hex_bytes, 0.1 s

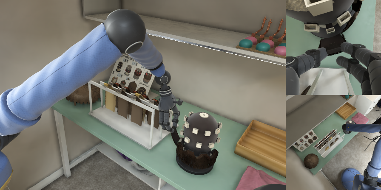R 183 677 935, 25 95 -16, -65 5 -76, 21, tips 0 -23 176, 15 23 178, -15 17 177. Base. Camera 850, 2 47 88, 100 -5 0

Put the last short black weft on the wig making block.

83D7ED84680E82E805F70800800800800800800800800800800800800
